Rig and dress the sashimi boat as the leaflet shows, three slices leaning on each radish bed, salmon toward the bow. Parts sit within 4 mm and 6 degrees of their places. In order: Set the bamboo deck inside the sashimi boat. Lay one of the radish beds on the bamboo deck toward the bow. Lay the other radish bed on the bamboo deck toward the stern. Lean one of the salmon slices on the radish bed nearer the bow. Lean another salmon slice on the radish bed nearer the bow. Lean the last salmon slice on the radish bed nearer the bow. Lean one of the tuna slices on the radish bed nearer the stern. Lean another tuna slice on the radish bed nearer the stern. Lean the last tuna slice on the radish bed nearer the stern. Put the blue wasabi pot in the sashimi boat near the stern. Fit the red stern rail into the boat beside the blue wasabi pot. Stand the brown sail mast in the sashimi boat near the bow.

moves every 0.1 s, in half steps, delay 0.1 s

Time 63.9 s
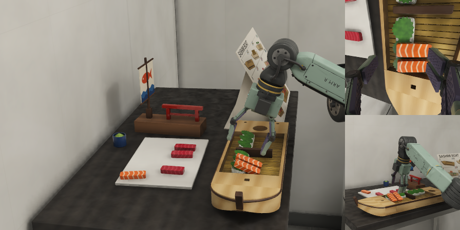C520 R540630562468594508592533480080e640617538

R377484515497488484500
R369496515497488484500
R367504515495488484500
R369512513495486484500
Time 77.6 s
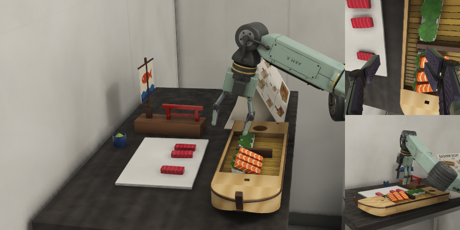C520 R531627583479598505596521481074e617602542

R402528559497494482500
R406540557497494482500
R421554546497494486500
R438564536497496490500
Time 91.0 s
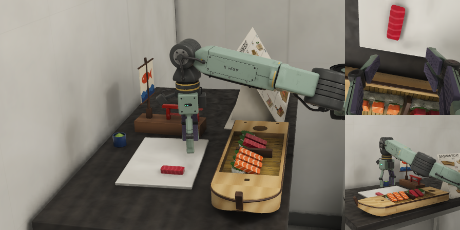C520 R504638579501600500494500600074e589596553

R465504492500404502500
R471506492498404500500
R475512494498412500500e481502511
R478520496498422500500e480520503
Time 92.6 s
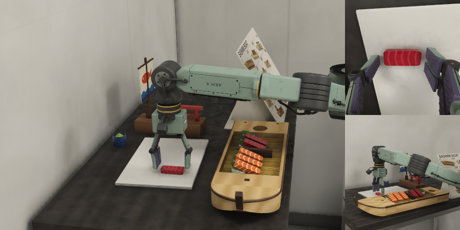C520 R493651576500600500403500526074e580599557

R500506500500500500486
hold
hold
hold
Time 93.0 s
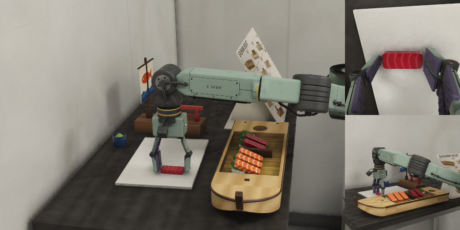C520 R493653576500600499403500526069e580600557

hold
hold
R500498500
R500488500
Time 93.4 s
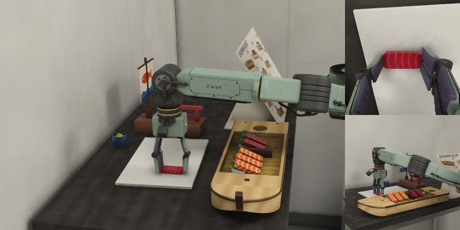C520 R493653576500600499403500526061e580600557

R502472502500504500500
R513452507500518498500
R527440512500536496500
R541444519498556494500
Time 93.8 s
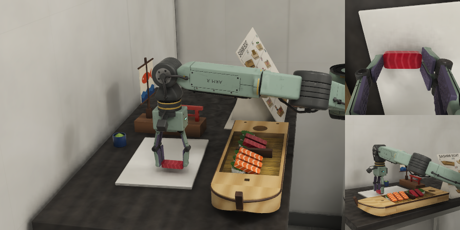C520 R494647577501600499405501531061e581597558

R552456524495570492500
R558464526493580492500
R562472528493584492500e529494486
R562478528491586493500e527508480
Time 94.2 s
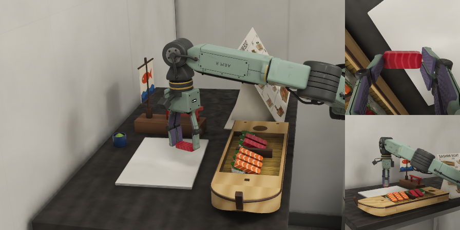C520 R504637582504600495432506573061e586592557

R560482526490584495500e529508480
R560486528490586497500
R562488530490588497500
R564488530490588499500
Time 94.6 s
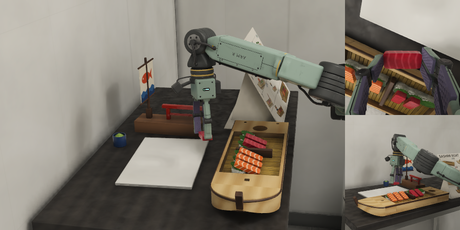C520 R518632588500599485491515598061e594593552

R562490530490588501500
R562492530490590503500e548522473
R560496528492586505500e556520474
R562498530494588506500e571512477
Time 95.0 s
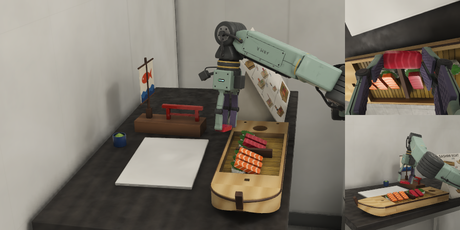C520 R532630594487597481553523581061e603596547

R560498530494586506500e567522477
R560502532496586506500e569532477
R556506530499582508500e560550476
R550510527501572508500e559548480
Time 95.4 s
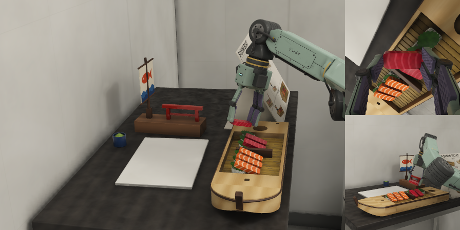C520 R545630601471595490590531530061e619601542

R544516523500564506500e547552483
R533524518502548504500
R525528514502534502500
R513526509502518502500
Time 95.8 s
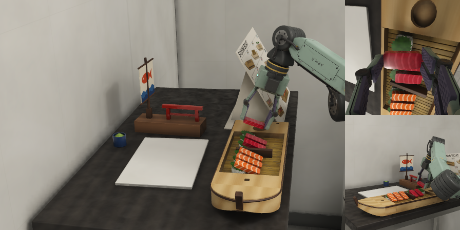C520 R555633606464593505592536485061e628613538

R504520504502508500500
hold
hold
R500500500
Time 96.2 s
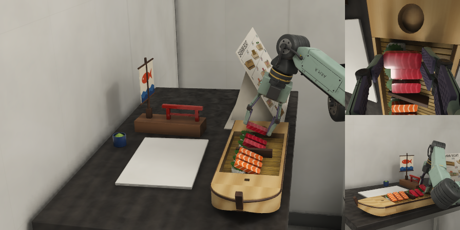C520 R557637607464593509590537477061e629619537

hold
R500502500
R500510500
R500520500
R500524498
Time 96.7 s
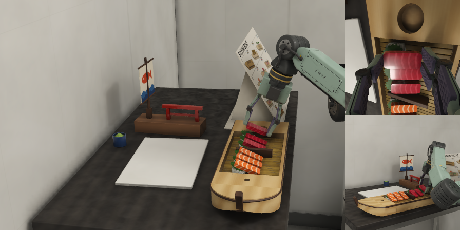C520 R557638607465593509590537477061e629620537

R500522498
R500514500
R500506500498498500510
R500502500
